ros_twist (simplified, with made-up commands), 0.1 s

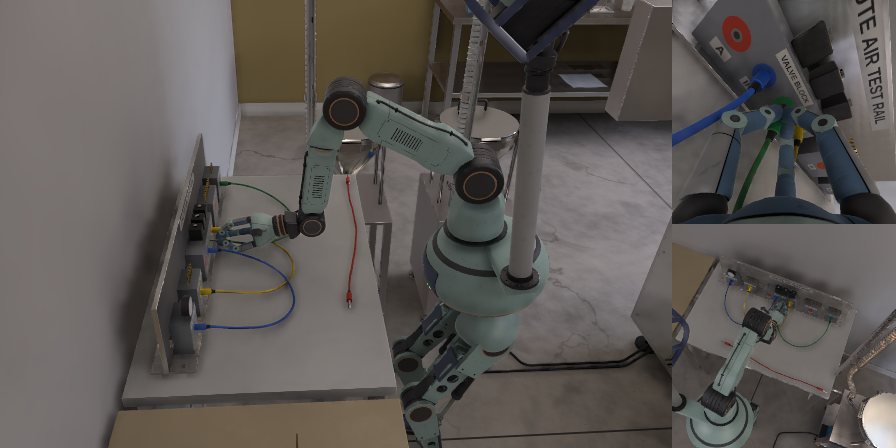R 631 -58 909, 98 0 -21, 11 -87 49, 1, tips 0 -10 145, 2 2 145, -8 9 145. Base. Camera 437 1266 1856, -7 -82 -57, -100 7 2

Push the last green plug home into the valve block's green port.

twist: {linear: {x: 0.044, y: -0.003, z: 0.003}, angular: {x: 0.00, y: 0.00, z: 0.00}}
gripper: {position: 0.000}
thumb: {thumb_x: 0.000, thumb_y: 0.010, thumb_z: 0.001}
index: {index_x: -0.019, index_y: -0.001, index_z: 0.001}
middle: {middle_x: 0.014, middle_y: -0.010, middle_z: -0.001}
cmd_vel: {linear: {x: 0.000, y: 0.000}, angular: {z: 0.00}}
